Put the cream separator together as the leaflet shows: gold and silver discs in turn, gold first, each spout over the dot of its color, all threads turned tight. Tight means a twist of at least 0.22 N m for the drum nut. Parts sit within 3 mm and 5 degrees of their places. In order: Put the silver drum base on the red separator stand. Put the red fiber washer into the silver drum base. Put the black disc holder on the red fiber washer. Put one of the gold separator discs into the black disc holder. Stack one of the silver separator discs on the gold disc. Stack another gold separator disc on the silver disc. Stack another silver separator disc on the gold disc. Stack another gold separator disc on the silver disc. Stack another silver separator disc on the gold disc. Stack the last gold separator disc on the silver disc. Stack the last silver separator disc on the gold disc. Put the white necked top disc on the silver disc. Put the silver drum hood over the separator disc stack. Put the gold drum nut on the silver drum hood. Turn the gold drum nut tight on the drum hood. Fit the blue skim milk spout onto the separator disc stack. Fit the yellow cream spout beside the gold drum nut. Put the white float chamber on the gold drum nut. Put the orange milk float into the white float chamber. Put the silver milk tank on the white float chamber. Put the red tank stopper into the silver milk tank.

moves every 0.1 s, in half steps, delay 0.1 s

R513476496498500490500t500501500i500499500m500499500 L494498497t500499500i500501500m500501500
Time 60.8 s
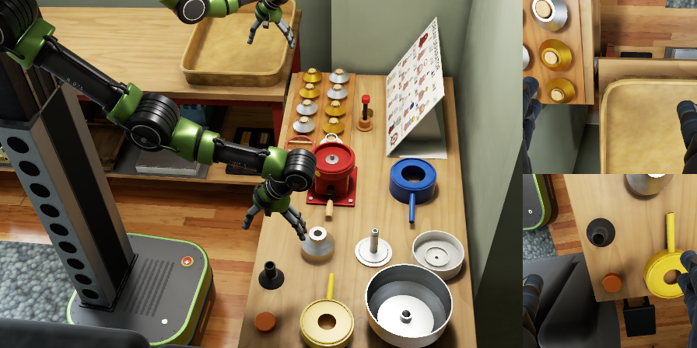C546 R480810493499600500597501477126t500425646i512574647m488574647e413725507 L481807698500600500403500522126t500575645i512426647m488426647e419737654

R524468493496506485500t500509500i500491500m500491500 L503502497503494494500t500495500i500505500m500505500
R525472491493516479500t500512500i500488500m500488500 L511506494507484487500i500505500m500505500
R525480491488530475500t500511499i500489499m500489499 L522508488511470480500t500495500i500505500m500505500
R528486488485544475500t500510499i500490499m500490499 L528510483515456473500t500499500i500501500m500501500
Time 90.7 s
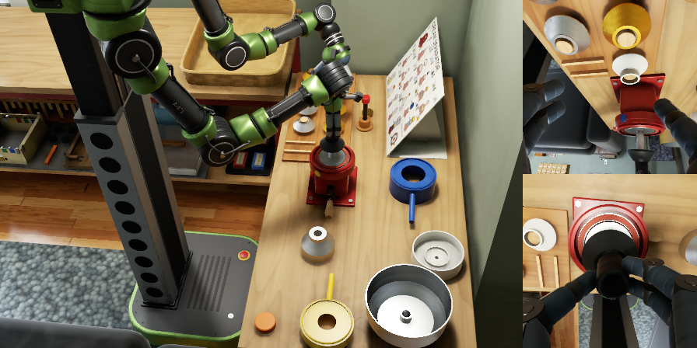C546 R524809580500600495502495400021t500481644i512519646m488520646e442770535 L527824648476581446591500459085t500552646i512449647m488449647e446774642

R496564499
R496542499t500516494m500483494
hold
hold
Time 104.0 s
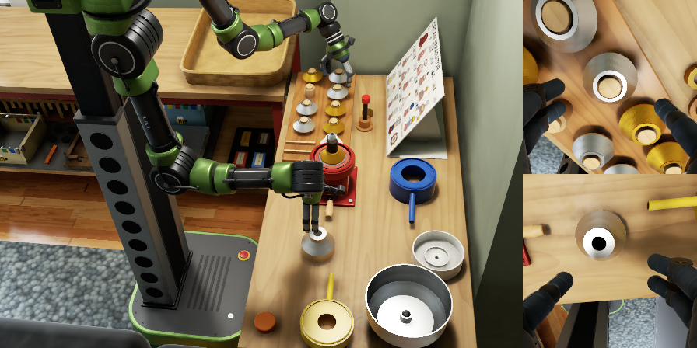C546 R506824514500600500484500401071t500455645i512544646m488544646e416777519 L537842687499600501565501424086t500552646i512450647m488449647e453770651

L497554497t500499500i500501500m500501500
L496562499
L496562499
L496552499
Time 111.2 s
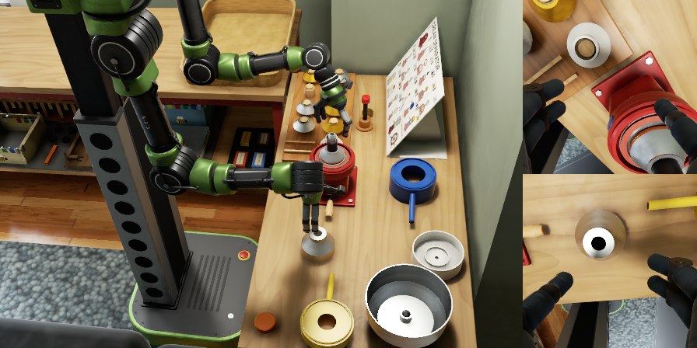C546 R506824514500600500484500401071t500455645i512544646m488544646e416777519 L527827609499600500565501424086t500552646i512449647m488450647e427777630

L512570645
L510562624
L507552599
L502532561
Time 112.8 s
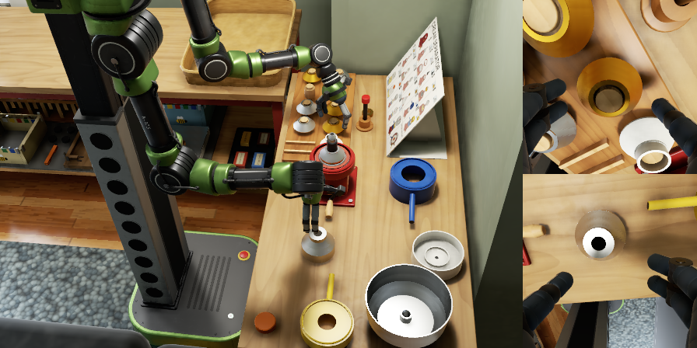C546 R506824514500600500484500401071t500455645i512544646m488544646e416777519 L530852642499600501566501425080t500549646i512451647m488452647e434777633

L497536500i500499500
Lt500496500i500505501m500504500
hold
Li500505500
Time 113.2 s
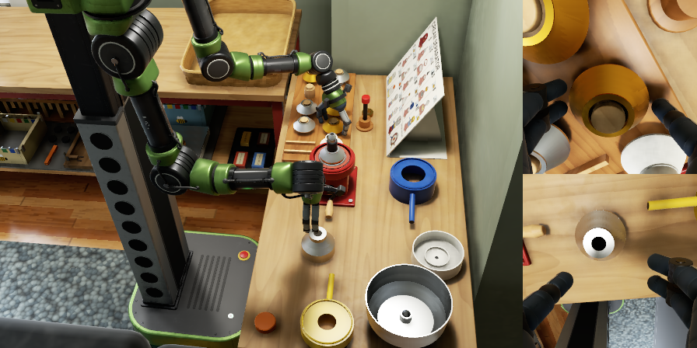C546 R506824514500600500484500401071t500455645i512544646m488544646e416777519 L530857642499600501566501425079t500549646i512453647m488452647e436776633

Lt500496500i500504500m500504500
Lt500498500i500501500m500502500
Lt500495500i500503500m500503500
Lm500503500
Li500504500m500504500
Lt500496499
L497486500
L497462500
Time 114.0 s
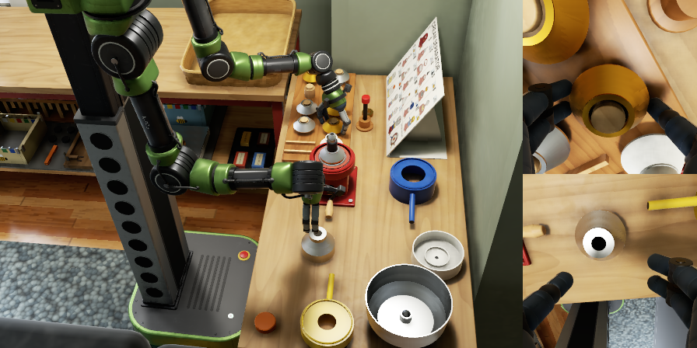C546 R506824514500600500484500401071t500455645i512544646m488544646e416777519 L530857642499600501566501425070t500544646i512457647m488456647e436776633

L497428494t500496500
L495398482
L492378462
L492370439
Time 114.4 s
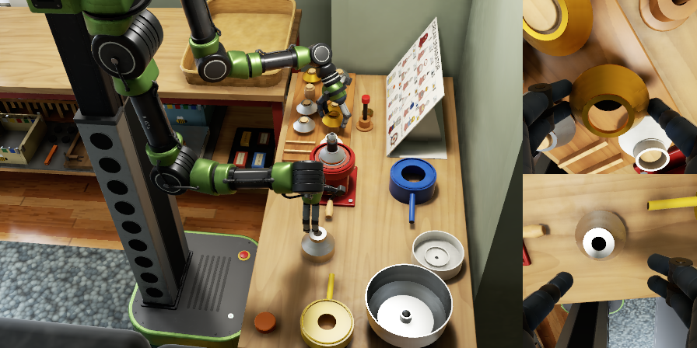C546 R506824514500600500484500401071t500455645i512544646m488544646e416777519 L530847641499600501566501425070t500544645i512457647m488456647e433777633

L487376415
L487388398
L484400384
L483412374
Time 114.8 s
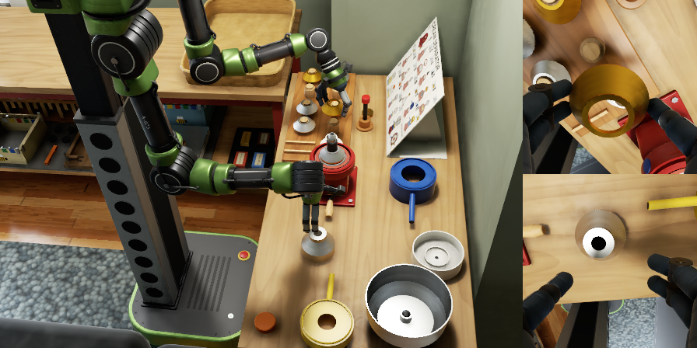C546 R506824514500600500484500401071t500455645i512544646m488544646e416777519 L529825628499600501566501425070t500544645i512457647m488456647e429777631

L482422366
L482434360
L482446357
L482460357
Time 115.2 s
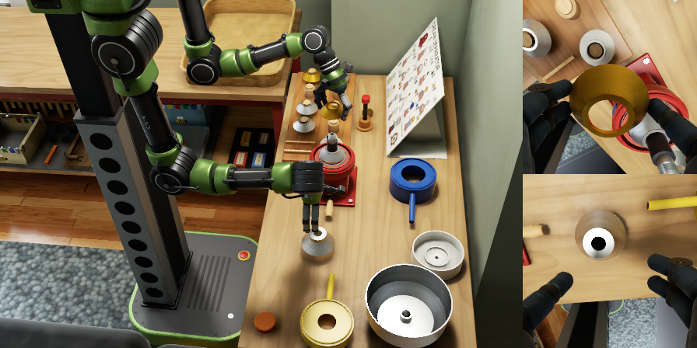C546 R506824514500600500484500401071t500455645i512544646m488544646e416777519 L527811606499600501566502425070t500544645i512457647m488456647e429777630

L484480373
L487502401
L489516437
hold
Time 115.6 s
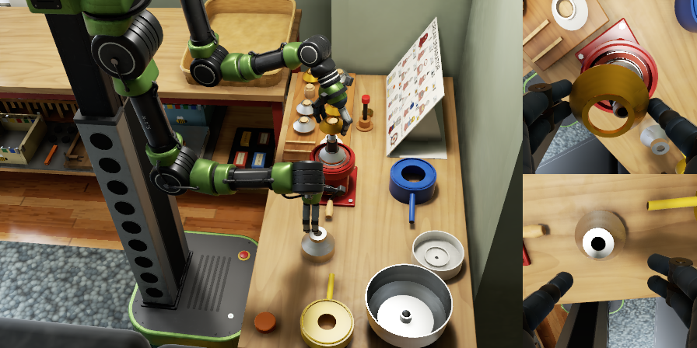C546 R506824514500600500484500401071t500455645i512544646m488544646e416777519 L525806583499600502566502425070t500544645i512457647m488456647e433777627

hold
hold
hold
L499520501
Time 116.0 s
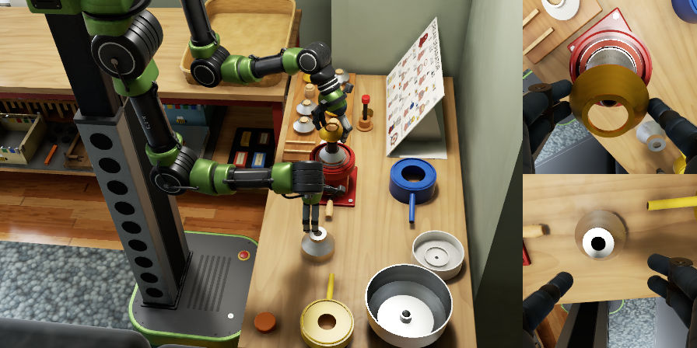C546 R506824514500600500484500401071t500455645i512544646m488544646e416777519 L524808579499600501566501425070t500544645i512457647m488456647e434777627

L499538501501502501500
L499556501
L499562501
L497564500
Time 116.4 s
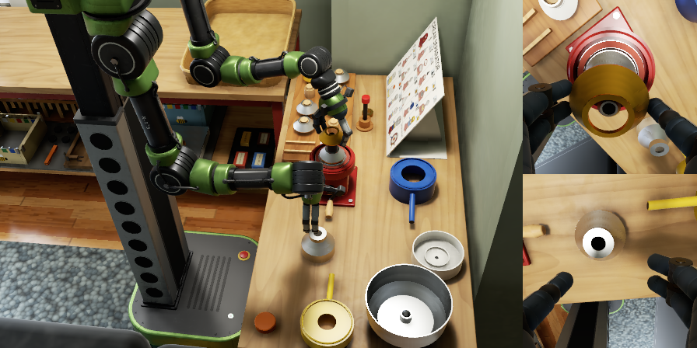C546 R506824514500600500484500401071t500455645i512544646m488544646e416777519 L524814579498600502565502424070t500544645i512457647m488456647e433777627

L497564500
L497560500
L496554501
L496538501
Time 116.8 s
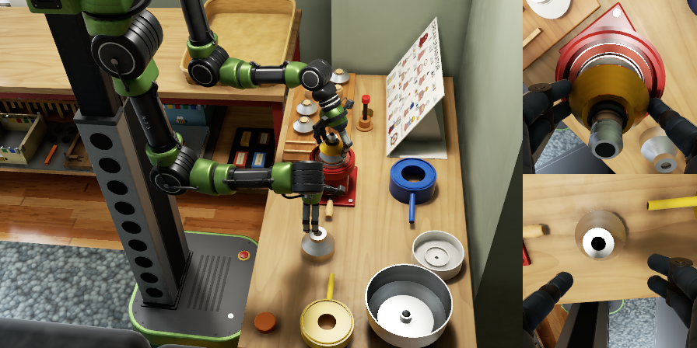C546 R506824514500600500484500401071t500455645i512544646m488544646e416777519 L524824579498600502565503424070t500544645i512457647m488456647e432777628

hold
hold
hold
hold
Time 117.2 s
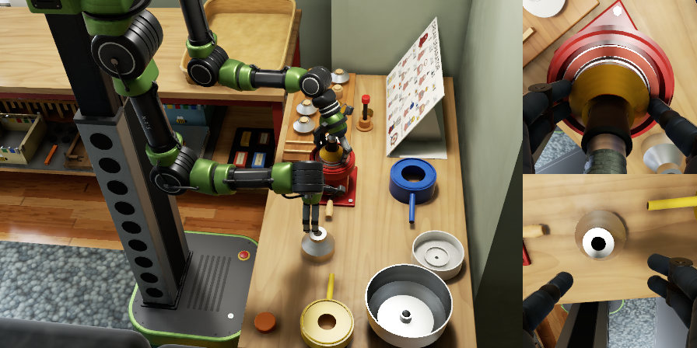C546 R506824514500600500484500401071t500455645i512544646m488544646e416777519 L524828580498600501565502424070t500544645i512457647m488456647e431777628

hold
Lt500498500i500502500m500502500
Lt500499500i500501500m500501500
Lt500501500i500499500m500499500
L500498503t500503500i500497500m500497500
L506484514t500504500i500496500m500496500
L513470532t500507500i500493500m500493500
L519472569m500495500
L521486607
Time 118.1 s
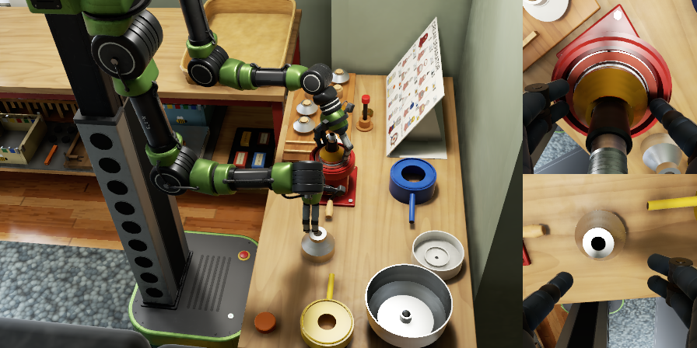C546 R506824514500600500484500401071t500455645i512544646m488544646e416777519 L525826582498600501565502424079t500549645i512453647m488452647e432777628

L509504637t500501500
L494518650
L473526652
L456534649
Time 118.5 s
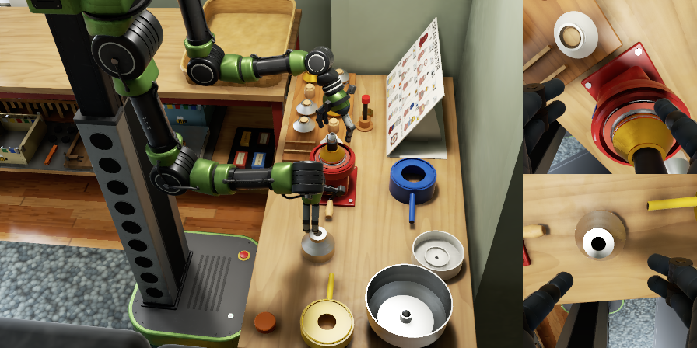C546 R506824514500600500484500401071t500455645i512544646m488544646e416777519 L528825602498600501565502424086t500552645i512449647m488449647e429777630

L440538642501500499500
L430542635
L421548627
L420552614
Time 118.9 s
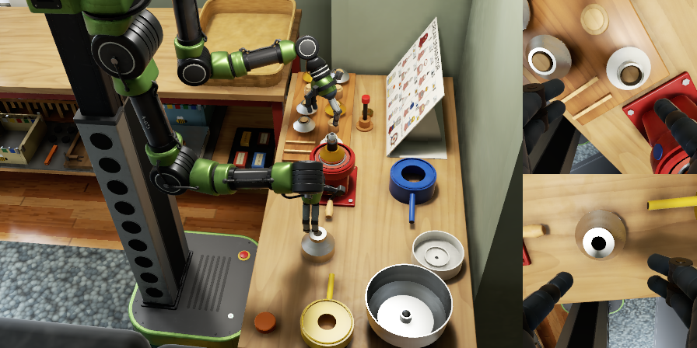C546 R506824514500600500484500401071t500455645i512544646m488544646e416777519 L519831627499600501565501424086t500552645i512449647m488449647e419777630

L429558590
L444556566
L467540537
L482522516500500500500
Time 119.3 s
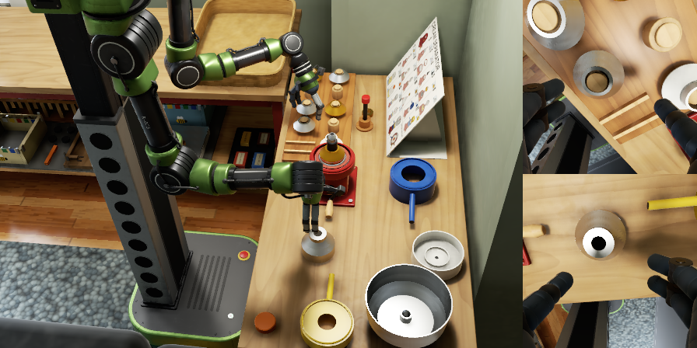C546 R506824514500600500484500401071t500455645i512544646m488544646e416777519 L507840644499600501565501424086t500552645i512449647m488449647e413776626

hold
hold
hold
L499516501t500499500i500501499m500501499
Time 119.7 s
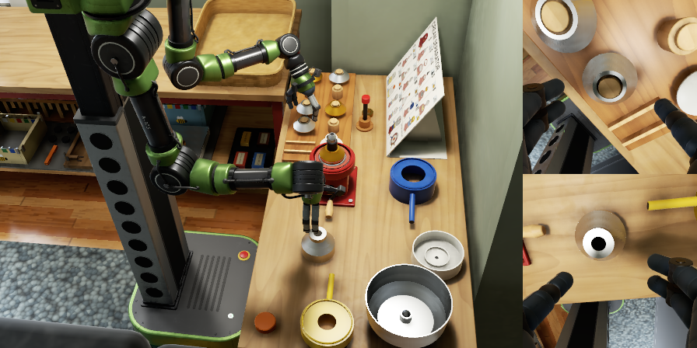C546 R506824514500600500484500401071t500455645i512544646m488544646e416777519 L505842646499600501565501424086t500552645i512449647m488449647e412776625

L499534501500498500500t500496500i500502500m500501500
L499556501t500499500i500501500m500501500
L497566500
L497566500
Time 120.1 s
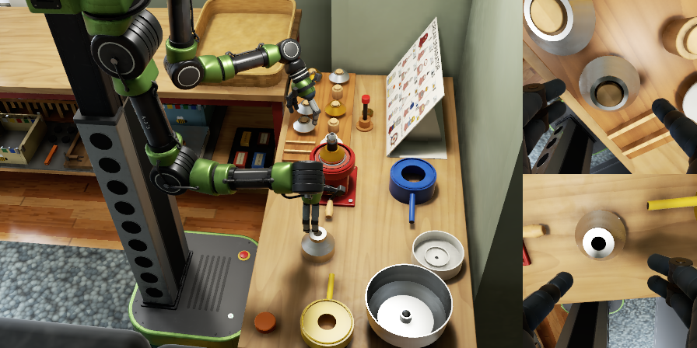C546 R506824514500600500484500401071t500455645i512544646m488544646e416777519 L506849646499600501566501425083t500550645i512450647m488450647e413776625

L497556500
L499536501
Lt500496500i500504500m500504500
Lt500495500i500505500
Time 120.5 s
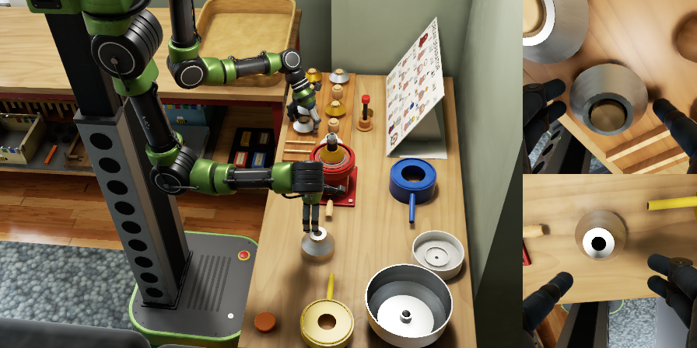C546 R506824514500600500484500401071t500455645i512544646m488544646e416777519 L506857646499600501566501425083t500551645i512450647m488450647e415776626

Lt500495500m500504500
Lt500495500i500505500m500505500
L496500501500502500500t500498500i500501500m500501500
Lt500495500i500504500m500503500
Lm500503500
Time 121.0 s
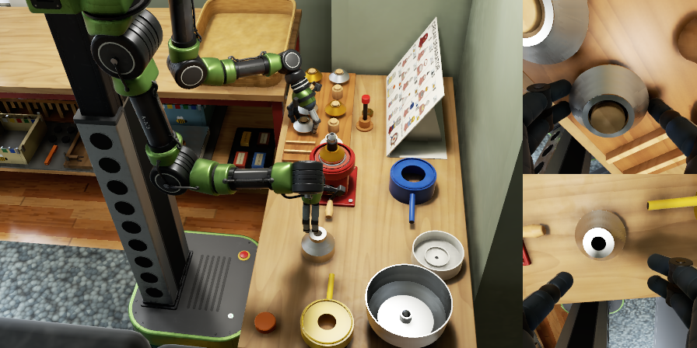C546 R506824514500600500484500401071t500455645i512544646m488544646e416777519 L506857646499600501566501425072t500545645i512456647m488455647e415776626

L497502500t500495500i500504500m500504500
Lm500505500
L499486499i500504500
L499460499500502500500
L503428480500508500500
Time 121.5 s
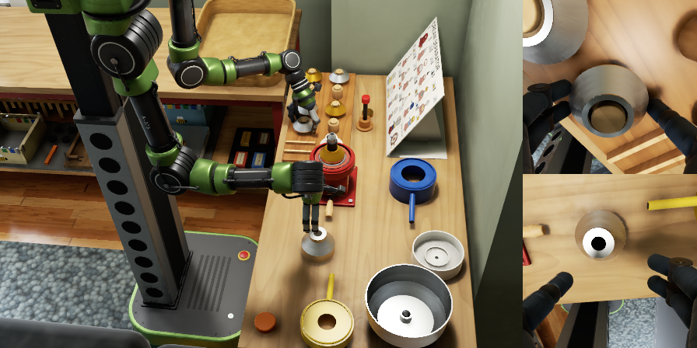C546 R506824514500600500484500401071t500455645i512544646m488544646e416777519 L506857646499600501565501424070t500543645i512457647m488456647e415776626

L511404452501520499500
L519390423500532500500
L524386401500540500500
L527386389500544500500
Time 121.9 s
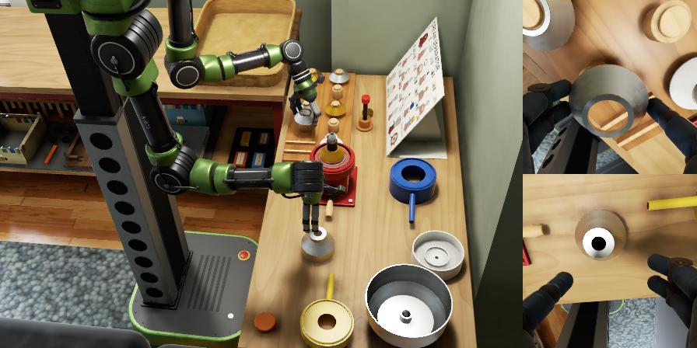C546 R506824514500600500484500401071t500455645i512544646m488544646e416777519 L508842639499600502558502418070t500543645i512457647m488456647e412776626

L528390382500548500500
L531394379499550501500
L532398375499550501500
L533402371497550500500
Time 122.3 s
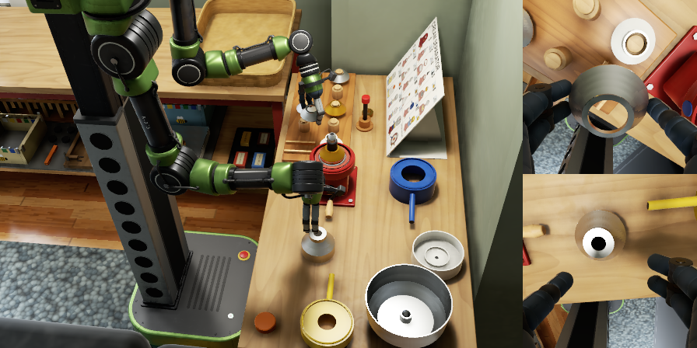C546 R506824514500600500484500401071t500455645i512544646m488544646e416777519 L513823620500600503533502406070t500543645i512457647m488456647e418777630

L533408365497550500500
L535422361497548500500
L536442359499544501500
L529476378499538501500
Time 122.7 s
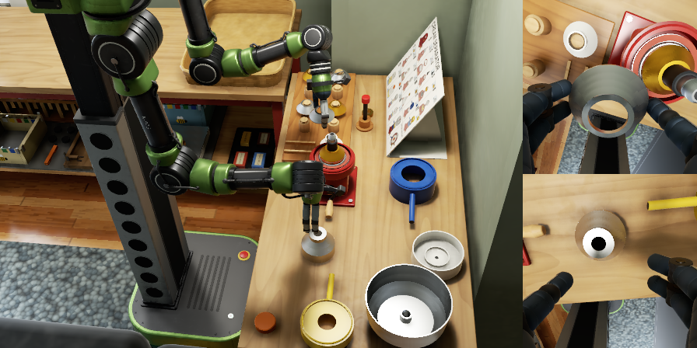C546 R506824514500600500484500401071t500455645i512544646m488544646e416777519 L519807597501600502505502400070t500543645i512457647m488456647e433777629

L520516413499528501500
L509536450497518500500
L503530480
L499514496499504499500
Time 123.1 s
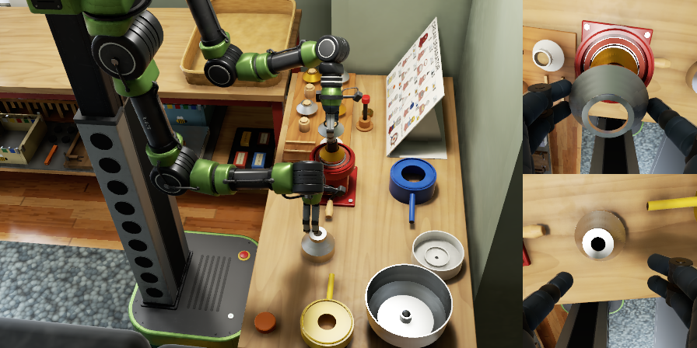C546 R506824514500600500484500401071t500455645i512544646m488544646e416777519 L524807580500600502486502401070t500543645i512457647m488456647e444775624

hold
hold
hold
L500518500
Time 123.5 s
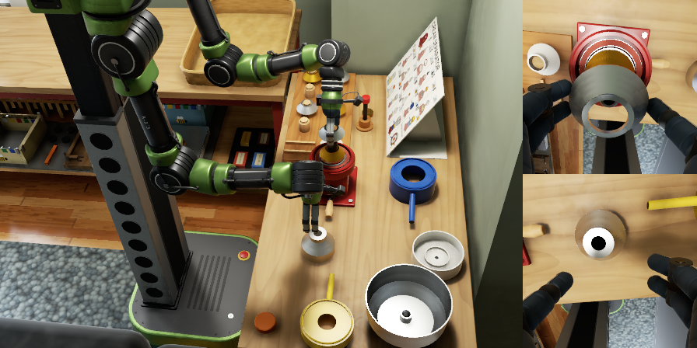C546 R506824514500600500484500401071t500455645i512544646m488544646e416777519 L524808579500600502484502401070t500543645i512457647m488456647e444775624

L499536501
L499552501
L497558503
L496562501
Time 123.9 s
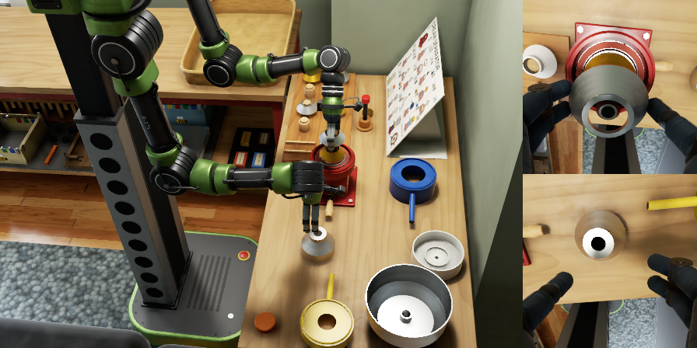C546 R506824514500600500484500401071t500455645i512544646m488544646e416777519 L524814579500600502484502401070t500543645i512457647m488456647e443775624

L497562500
L497558500
L497552500
L496536501
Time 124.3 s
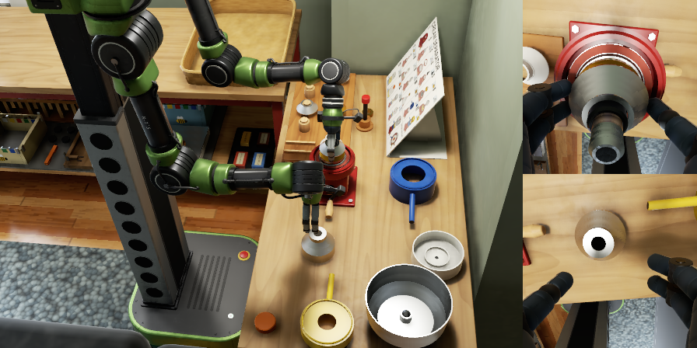C546 R506824514500600500484500401071t500455645i512544646m488544646e416777519 L524824579500600502484502401070t500543645i512457647m488456647e442775625

hold
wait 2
Lt500497500i500503500m500503500
L499500501500502500500t500499500i500501500m500501500
Lt500501500i500499500m500499500
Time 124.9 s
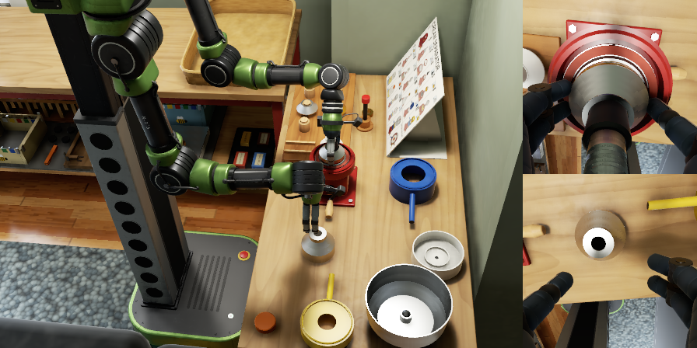C546 R506824514500600500484500401071t500455645i512544646m488544646e416777519 L524828579500600502484502401070t500543645i512457647m488456647e441776625

L497496503t500502500i500498500m500498500
L492478511500506500500t500503500i500496500m500496500
L485458527500514500500t500504500i500495500m500495500
L471454564500532500500t500506500i500494500m500495500
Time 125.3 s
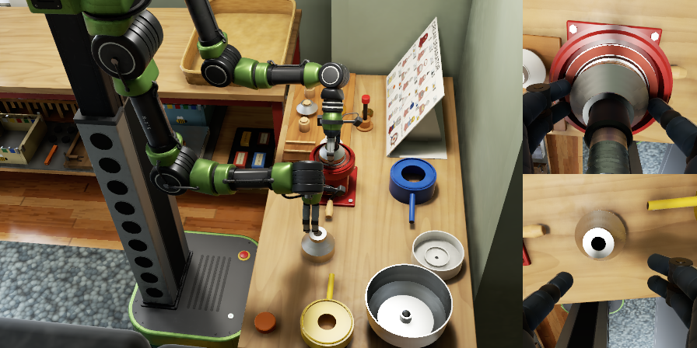C546 R506824514500600500484500401071t500455645i512544646m488544646e416777519 L524826580500600502483502401074t500546646i512455647m488454647e441776625

L456466602500544497500t500505500
L447486635498548484500
L446500651497544472500
L449512651501538456500
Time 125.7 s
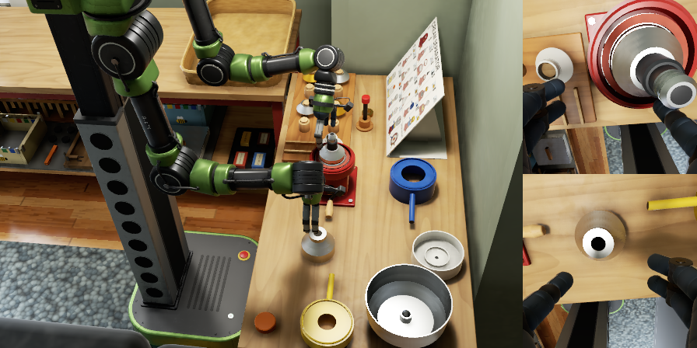C546 R506824514500600500484500401071t500455645i512544646m488544646e416777519 L518820594504600501462502407085t500551646i512449647m488450647e435777628

L454518642509536448500
L462522628520538447500
L469522615530542451500
L478522604538546461500
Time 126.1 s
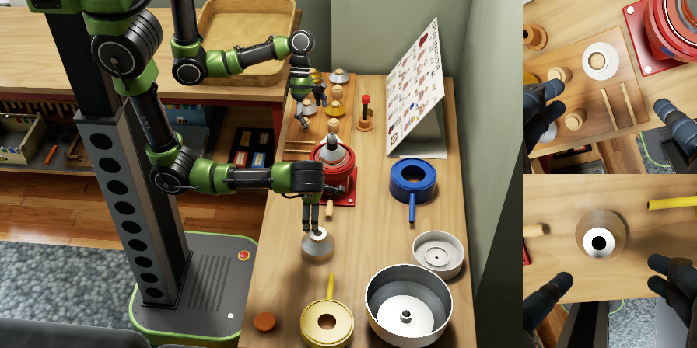C546 R506824514500600500484500401071t500455645i512544646m488544646e416777519 L511822619531595500445518418085t500552646i512449647m488449647e415777630

L482520594542548468500
L486520586546552478500
L487518582546554487500
L490518579547556495500
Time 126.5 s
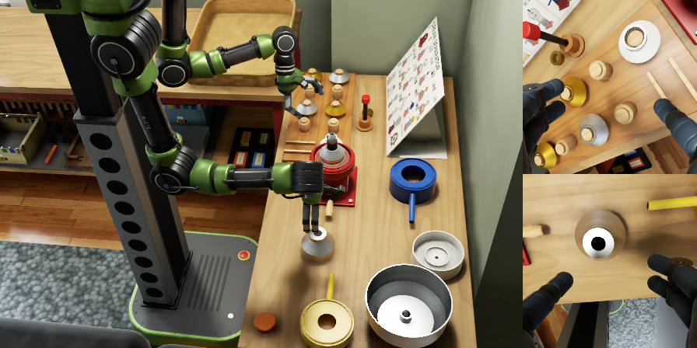C546 R506824514500600500484500401071t500455645i512544646m488544646e416777519 L509825635551586508432546443085t500552646i512449647m488449647e404775627

L491518578544556504500
L495518576541556512500
L497516578538556521500
L500518581534556528500
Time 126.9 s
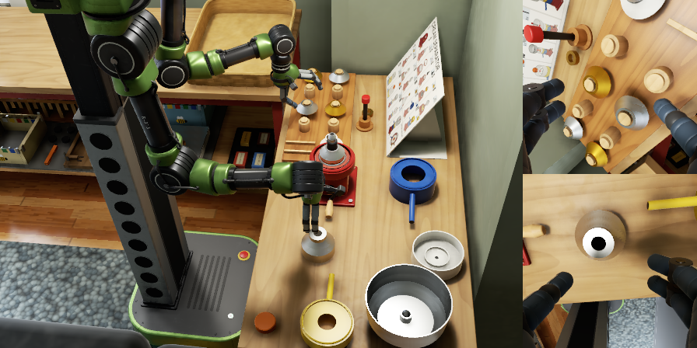C546 R506824514500600500484500401071t500455645i512544646m488544646e416777519 L508827649555583512419556482085t500552646i512449647m488449647e404775625

L501518585530554535500
L503520592523552542500
L504520599516548549500
L510522610506544554500
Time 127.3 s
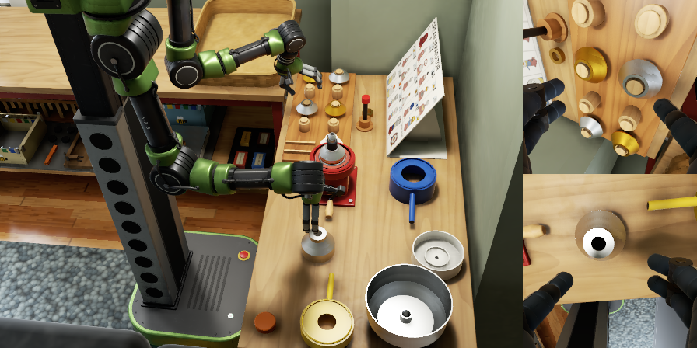C546 R506824514500600500484500401071t500455645i512544646m488544646e416777519 L508830663542590511410539520085t500552646i512449647m488449647e415776627

L513526619498540557500
L518528631491540552500
L522530641489542545500
L525532647493548530500
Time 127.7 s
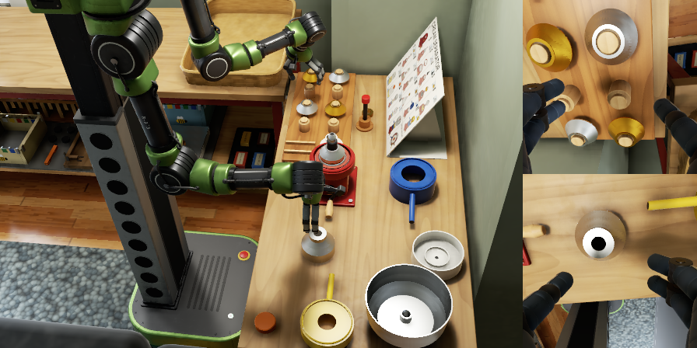C546 R506824514500600500484500401071t500455645i512544646m488544646e416777519 L510835682514599504411511544085t500552646i512449647m488449647e436776636

L526532645497554514500
L523530626500550503500
L523524600501540499500
L515514559501524499500
